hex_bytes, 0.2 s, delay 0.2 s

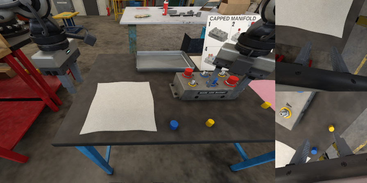R 266 230 248, 0 100 0, 77 0 -64, 56. L -199 224 260, 0 100 0, 0 0 -100, 44. Base. Head 0 45. Camera 382, 0 71 71, 100 0 0

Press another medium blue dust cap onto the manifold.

62370E9208008008007CF80080080080080080098C800800800800800
